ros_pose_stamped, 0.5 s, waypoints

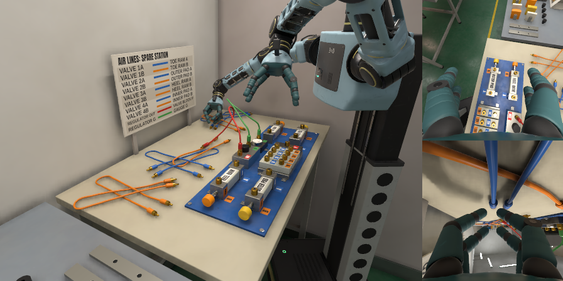R 519 -385 46, 24 75 -62, -95 31 0, 15, tips 19 -17 130, 19 14 130, -19 14 130, -19 -14 130. L 346 201 315, 22 60 -77, 94 -35 0, 112, tips 19 66 131, 19 -66 131, -19 -66 131, -19 66 131. Base. Camera 506 908 495, 1 -92 -40, -100 -1 -2
right_pose: {position: {x: 0.5187, y: -0.3849, z: 0.0456}, orientation: {x: -0.529, y: 0.727, z: 0.259, w: 0.353}}
right_gripper: {position: 0.0147}
right_thumb: {thumb_x: 0.0186, thumb_y: -0.0166, thumb_z: 0.1302}
right_index: {index_x: 0.0186, index_y: 0.0143, index_z: 0.1297}
right_middle: {middle_x: -0.0186, middle_y: 0.0143, middle_z: 0.1299}
right_ring: {ring_x: -0.0186, ring_y: -0.0145, ring_z: 0.1299}
left_pose: {position: {x: 0.3461, y: 0.2009, z: 0.3145}, orientation: {x: -0.771, y: -0.537, z: -0.281, w: 0.195}}
left_gripper: {position: 0.1117}
left_thumb: {thumb_x: 0.0186, thumb_y: 0.0661, thumb_z: 0.1311}
left_index: {index_x: 0.0186, index_y: -0.0661, index_z: 0.1310}
left_middle: {middle_x: -0.0186, middle_y: -0.0661, middle_z: 0.1310}
left_ring: {ring_x: -0.0186, ring_y: 0.0661, ring_z: 0.1310}
base: {forward: 0.0000, left: 0.0000, turn_left: 0.000}

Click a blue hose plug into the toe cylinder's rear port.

right_pose: {position: {x: 0.5187, y: -0.3834, z: 0.0267}, orientation: {x: -0.528, y: 0.729, z: 0.256, w: 0.353}}
right_gripper: {position: 0.0206}
right_thumb: {thumb_x: 0.0186, thumb_y: -0.0184, thumb_z: 0.1307}
right_index: {index_x: 0.0186, index_y: 0.0186, index_z: 0.1307}
right_middle: {middle_x: -0.0186, middle_y: 0.0181, middle_z: 0.1310}
right_ring: {ring_x: -0.0186, ring_y: -0.0182, ring_z: 0.1310}
left_pose: {position: {x: 0.3460, y: 0.2010, z: 0.3145}, orientation: {x: -0.771, y: -0.537, z: -0.280, w: 0.195}}
base: {forward: 0.0001, left: -0.0001, turn_left: 0.000}
